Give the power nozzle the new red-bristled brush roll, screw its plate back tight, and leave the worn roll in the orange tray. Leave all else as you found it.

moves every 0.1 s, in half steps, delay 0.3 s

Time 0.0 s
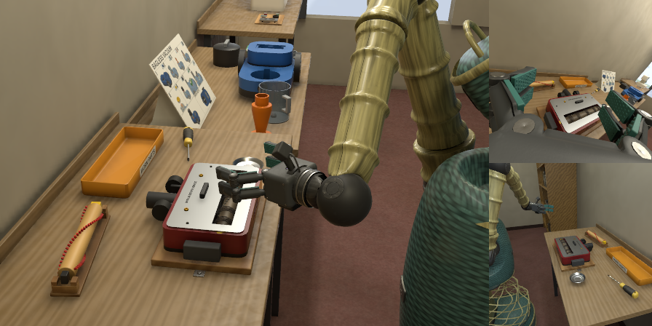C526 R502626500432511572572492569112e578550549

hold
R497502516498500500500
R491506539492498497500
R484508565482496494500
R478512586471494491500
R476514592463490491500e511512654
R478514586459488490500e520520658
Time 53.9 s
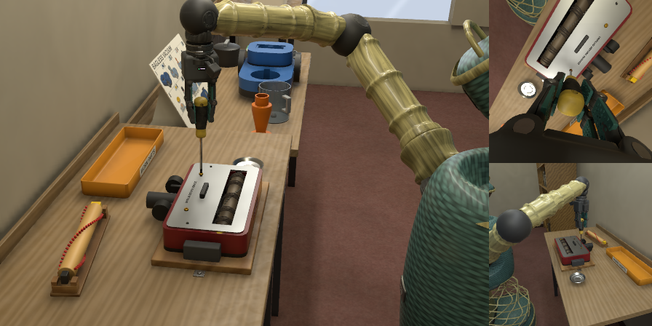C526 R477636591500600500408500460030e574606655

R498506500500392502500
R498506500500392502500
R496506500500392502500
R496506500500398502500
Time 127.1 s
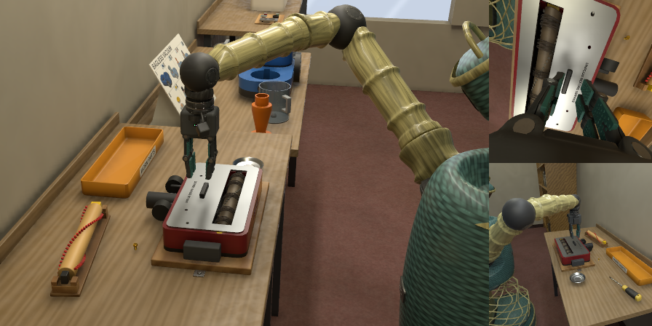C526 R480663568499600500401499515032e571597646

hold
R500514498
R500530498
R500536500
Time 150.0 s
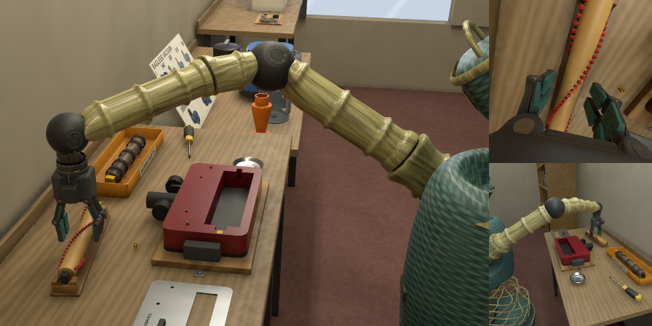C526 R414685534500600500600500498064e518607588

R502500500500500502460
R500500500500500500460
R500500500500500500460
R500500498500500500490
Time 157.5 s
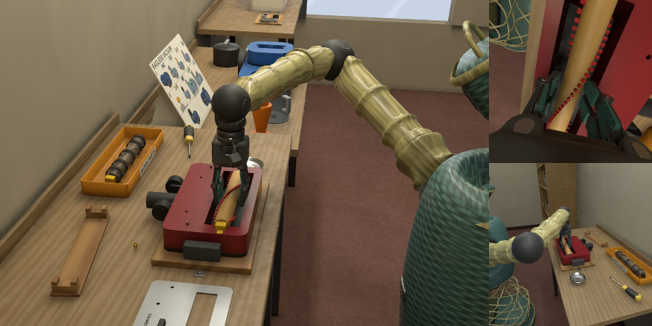C526 R496679565500600500401500515045e568624661

R500510498
R500510498
hold
R500504500
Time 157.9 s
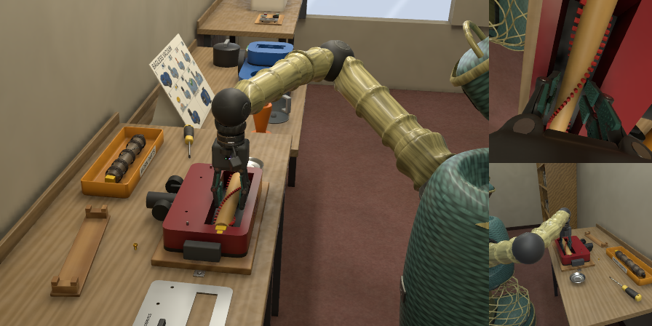C526 R496681565500600502401500515045e567624661

hold
hold
R500498500500500500500
hold
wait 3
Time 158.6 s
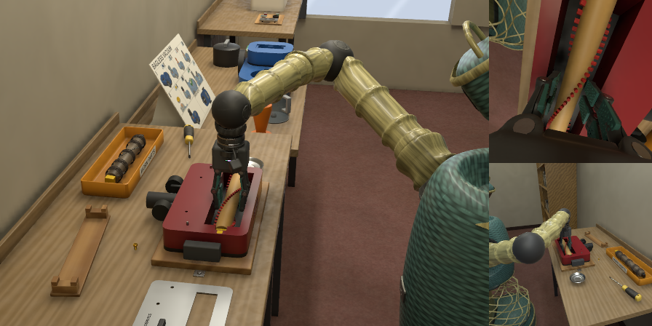C526 R496682565500600501401500515045e567624661

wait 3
R500500498500500500510
R500500498500500500503
R500498498
R500492498498500500500
R500480498
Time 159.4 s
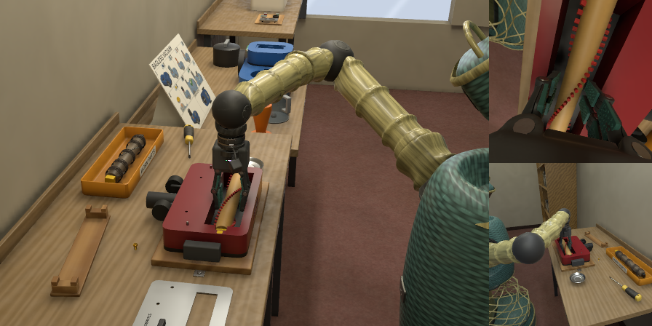C526 R496682565500600501401500515047e567624661

R500460498
R500444498
R500438500
R498432496500500502500
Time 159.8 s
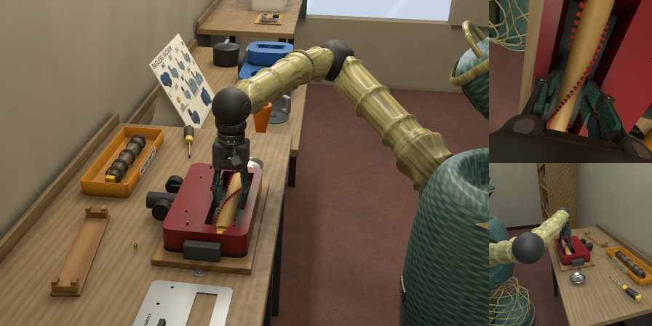C526 R496678565500600500401500515048e568623661

R494430477499500510500
R484432454500500522500
R473448423498500542500e490464473
R465468399495500562500e486470475
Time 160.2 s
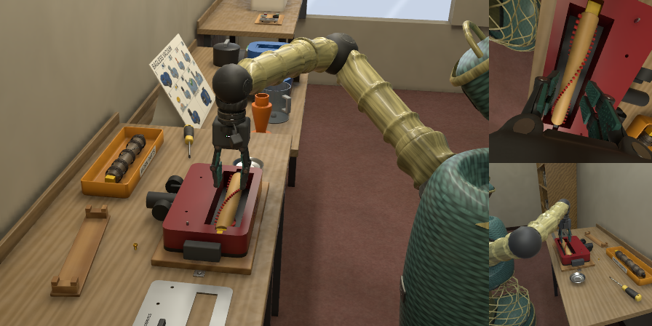C526 R495661562494600500401495515048e570617658

R460484388488500573500e486478479
R460492386481498577483e482486478
R460496382476496568500e466494473
R462498382475494552500e447496461
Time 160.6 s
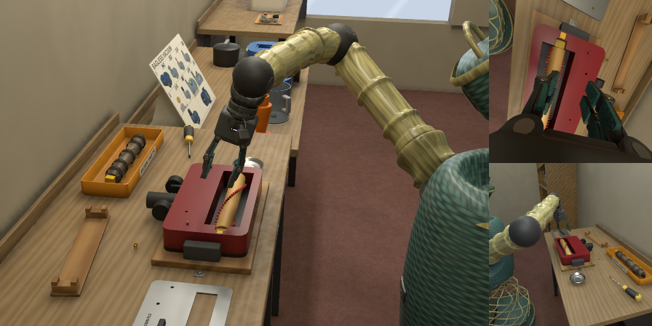C526 R487655541450587496414452517048e566609652

R464500380477492530500e433494444
R466502381481492510500e426494433
R464502382484494501500e424494425
R464502382486494495500e427492417
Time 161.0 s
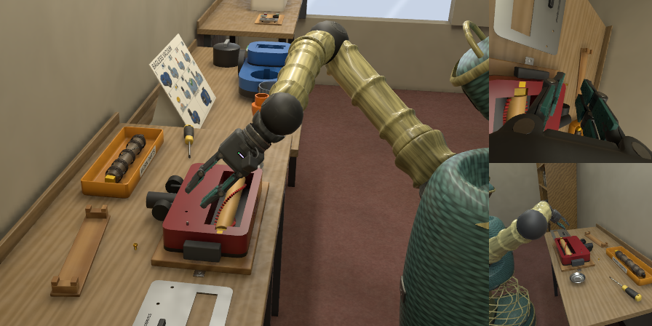C526 R479654519427566483432430523031e555607643

R466502383494494479500e428488405
R466506385501494464500e427486389
R467520391512496449500e423492373
R473532399520498437500e418506358
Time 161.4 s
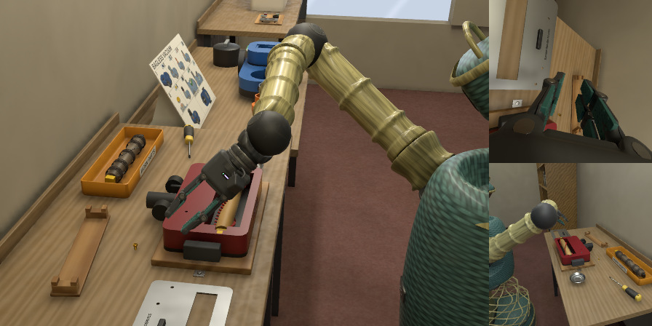C526 R470654491435571475424440525031e539604624

R479560416526498434500e416528354
R486584435530498434500e422548359
R494594459527498446500
R498588480519500464500
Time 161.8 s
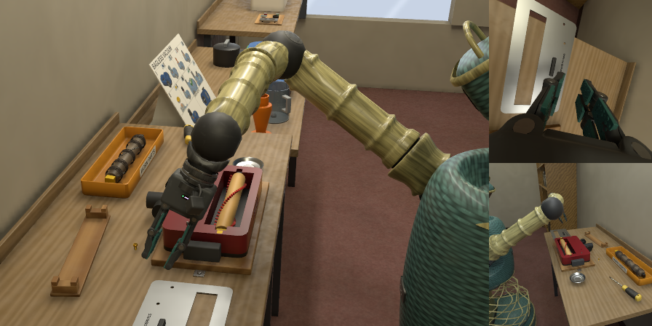C526 R464664471475596488404477517031e521606595

R500566496510500483500
R502544500505500492500
R502522502
hold
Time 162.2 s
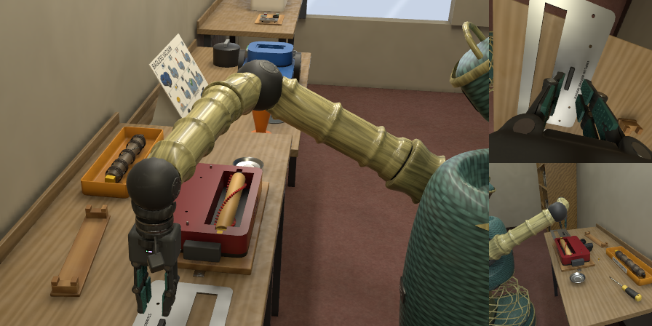C526 R463680467499600499401499516031e511616577

hold
hold
R498514500
R498530500
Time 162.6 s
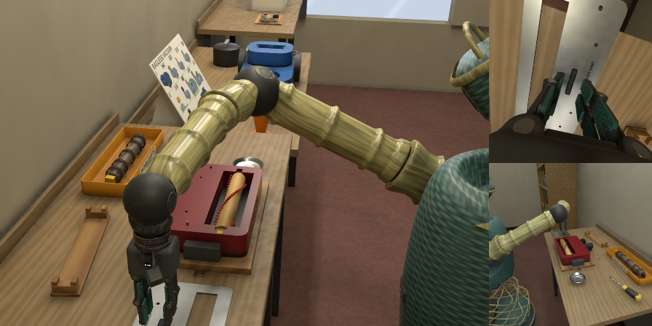C526 R463683467500600500401500516031e510617577

R498538500
R500534500
R500528500
R500522500
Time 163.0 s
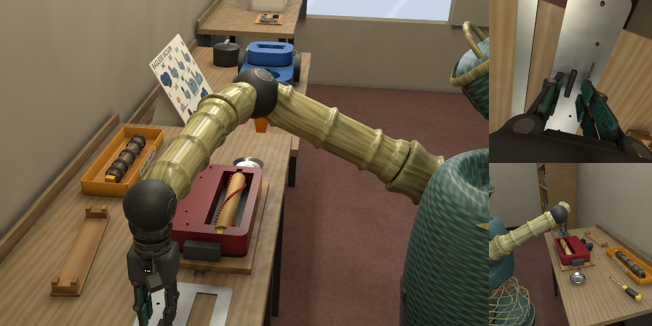C526 R463688467500600500401500516031e509620577

R500514498
R502504498
hold
R500498500500500500468
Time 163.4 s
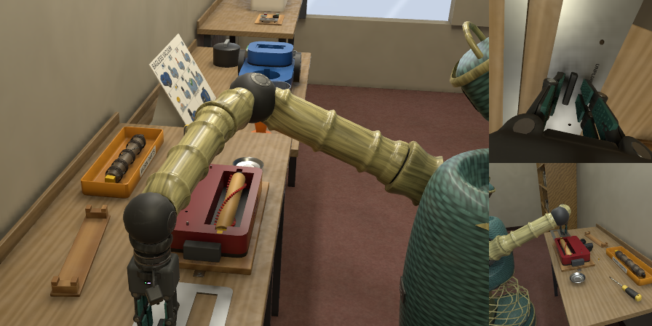C526 R463693467500600500401500516031e508622577

hold
hold
hold
hold
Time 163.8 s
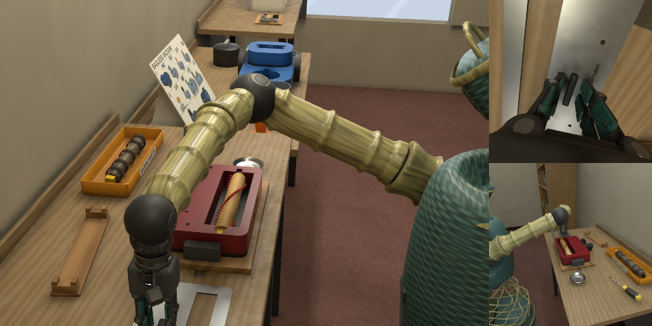C526 R463693467500600500401500516011e508622577

hold
R502496500
R502492500
R500486500
R500484500
R500478500
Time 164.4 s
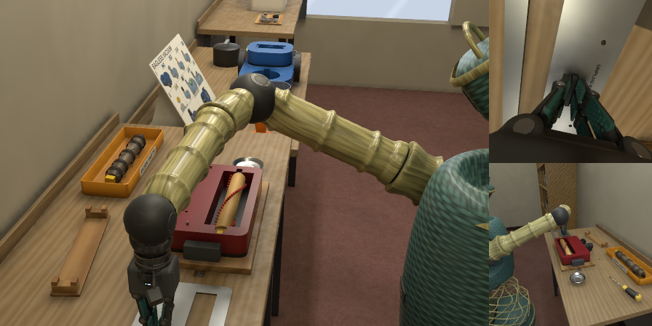C526 R463693467500600500401500516011e508622577

R500470500
R500460500
R502448500
R502432500
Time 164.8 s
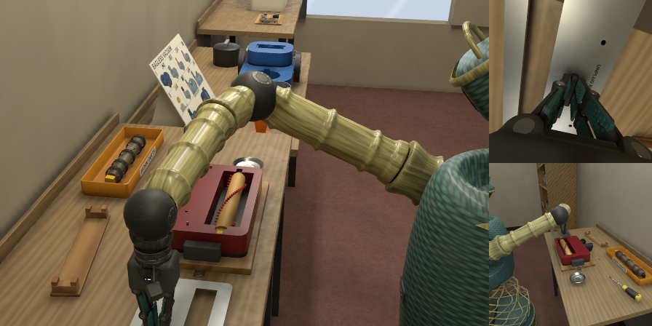C526 R463688467500600500401500516011e509620577

R502420502
R502418518
R506424541
R510448565
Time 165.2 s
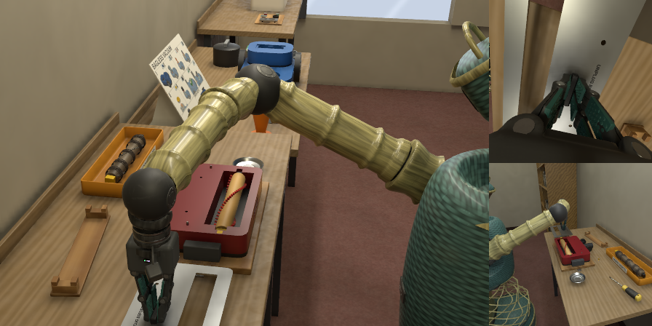C526 R463677467500600500401500516011e512614577

R513474583
R512492591
R514496594
R514498592
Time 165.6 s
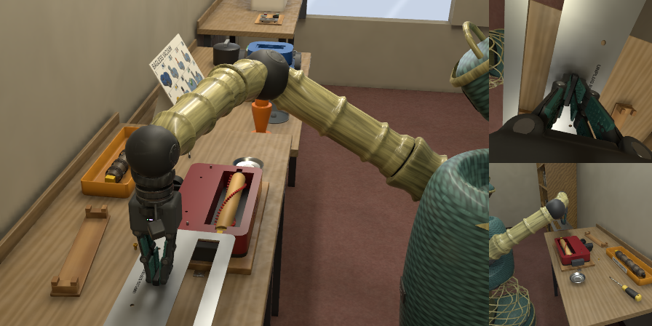C526 R465663478500600500401500516011e517609588

R514500592
R514500594e533514583
R514498594500500500500e535516583
R514498594e537514578
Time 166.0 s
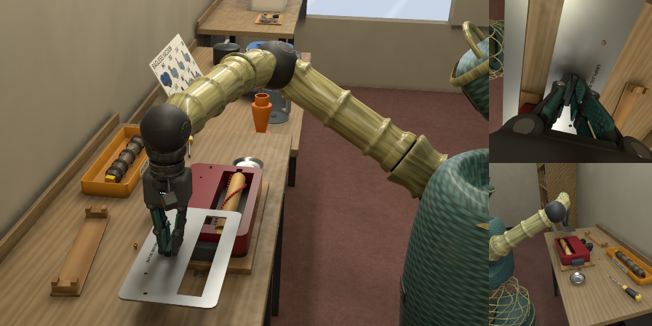C526 R468663498500600500401500516011e524610607

R514498592e542514576
R514498592
R514498592
R514498592
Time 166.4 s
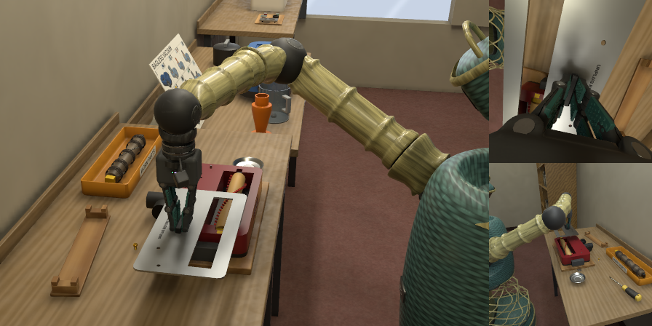C526 R472663521499600499401499516011e533613624

R514498592
R512498591
R514498592
R514498592e551526559
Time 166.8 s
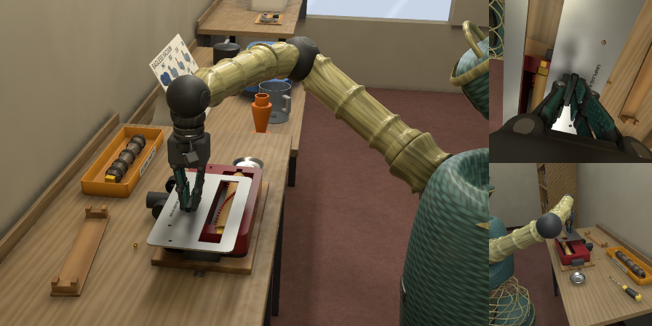C526 R475663539499600499401500515011e544617639

R512500587e547530554
R510516571
R508530549
R504532524
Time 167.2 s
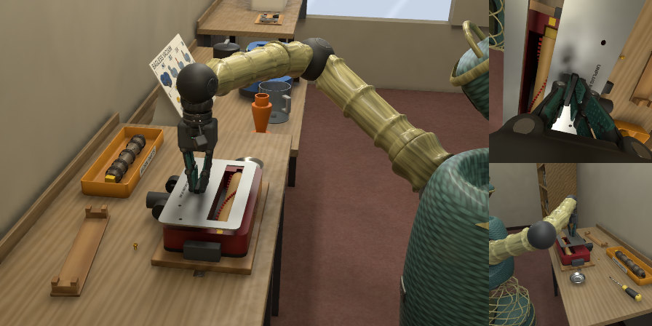C526 R479663559500600499401500516011e556622652

R501526508
R502514500
hold
R500498498
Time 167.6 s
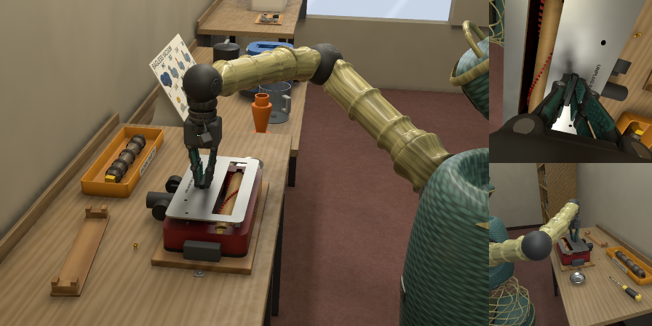C526 R480670568500600500401500516011e560626657

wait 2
R500500500
R500502498500500498500
R500502498
R500502498502500498500
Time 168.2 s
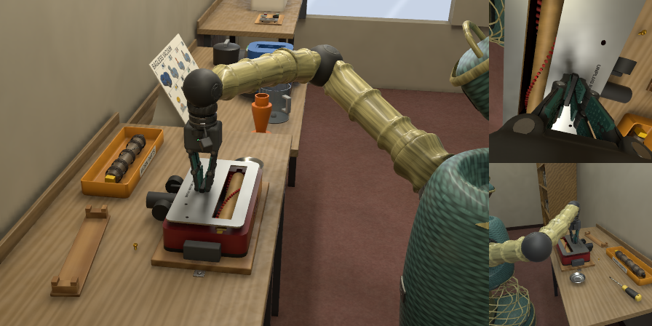C526 R480671568500600500401500516011e560627657

R500504500
R500504498
R500504498
R500502500
